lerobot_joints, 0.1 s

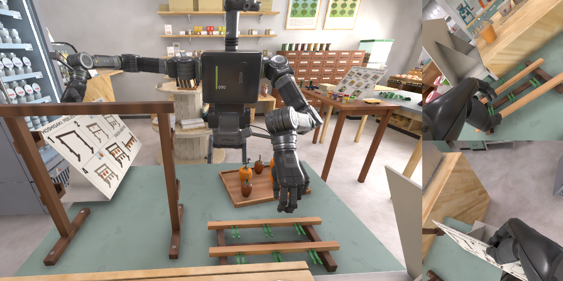R joints 81 106 -73 95 -77 62 -93, 387 -583 276, 51 62 -60, 22 -76 -61, 0, tips 15 38 124, 20 50 125, 2 51 125, -12 50 122, -27 48 109. L joints 58 17 -45 75 21 -80 43, 642 133 115, 0 0 -100, -99 -13 0, 34, tips 15 -23 124, 24 -72 125, 6 -72 125, -10 -40 66, -22 -39 60. Torso joints 267. Base. Camera 1063 -20 491, -90 -7 -43, -8 100 -1
{"right_j1.pos": 80.8, "right_j2.pos": 106.1, "right_j3.pos": -73.3, "right_j4.pos": 94.8, "right_j5.pos": -77.4, "right_j6.pos": 62.4, "right_j7.pos": -92.9, "right_grip.pos": 0, "right_thumb_x.pos": 14.8, "right_thumb_y.pos": 38.2, "right_thumb_z.pos": 124.2, "right_index_x.pos": 20.4, "right_index_y.pos": 50.0, "right_index_z.pos": 125.5, "right_middle_x.pos": 2.4, "right_middle_y.pos": 50.6, "right_middle_z.pos": 125.1, "right_ring_x.pos": -12.1, "right_ring_y.pos": 50.2, "right_ring_z.pos": 121.5, "right_little_x.pos": -27.3, "right_little_y.pos": 48.1, "right_little_z.pos": 109.2, "left_j1.pos": 57.8, "left_j2.pos": 16.6, "left_j3.pos": -44.5, "left_j4.pos": 75.4, "left_j5.pos": 20.8, "left_j6.pos": -80.5, "left_j7.pos": 43.0, "left_grip.pos": 36, "left_thumb_x.pos": 14.9, "left_thumb_y.pos": -22.5, "left_thumb_z.pos": 124.1, "left_index_x.pos": 23.8, "left_index_y.pos": -71.8, "left_index_z.pos": 125.1, "left_middle_x.pos": 6.1, "left_middle_y.pos": -71.8, "left_middle_z.pos": 125.4, "left_ring_x.pos": -10.0, "left_ring_y.pos": -40.0, "left_ring_z.pos": 66.4, "left_little_x.pos": -21.6, "left_little_y.pos": -39.1, "left_little_z.pos": 59.6, "t1.pos": 266.7, "forward.pos": 0.0, "left.pos": 0.0, "turn_left.pos": 0.0}

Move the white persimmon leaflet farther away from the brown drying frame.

{"right_j1.pos": 79.8, "right_j2.pos": 106.4, "right_j3.pos": -76.1, "right_j4.pos": 95.0, "right_j5.pos": -76.6, "right_j6.pos": 58.6, "right_j7.pos": -93.4, "right_grip.pos": 0, "right_thumb_x.pos": 21.4, "right_thumb_y.pos": 76.4, "right_thumb_z.pos": 102.2, "right_index_x.pos": 18.9, "right_index_y.pos": 26.2, "right_index_z.pos": 113.6, "right_middle_x.pos": 4.3, "right_middle_y.pos": 41.8, "right_middle_z.pos": 120.8, "right_ring_x.pos": -11.6, "right_ring_y.pos": 47.0, "right_ring_z.pos": 120.2, "right_little_x.pos": -27.1, "right_little_y.pos": 48.5, "right_little_z.pos": 109.0, "left_j1.pos": 57.8, "left_j2.pos": 16.6, "left_j3.pos": -44.5, "left_j4.pos": 75.4, "left_j5.pos": 20.8, "left_j6.pos": -80.5, "left_j7.pos": 43.0, "left_grip.pos": 35, "left_thumb_x.pos": 14.8, "left_thumb_y.pos": -22.5, "left_thumb_z.pos": 124.2, "left_index_x.pos": 23.8, "left_index_y.pos": -71.8, "left_index_z.pos": 125.1, "left_middle_x.pos": 6.0, "left_middle_y.pos": -71.9, "left_middle_z.pos": 124.9, "left_ring_x.pos": -10.0, "left_ring_y.pos": -40.0, "left_ring_z.pos": 66.9, "left_little_x.pos": -21.2, "left_little_y.pos": -39.1, "left_little_z.pos": 60.3, "t1.pos": 266.8, "forward.pos": 0.1, "left.pos": -0.1, "turn_left.pos": 0.0}
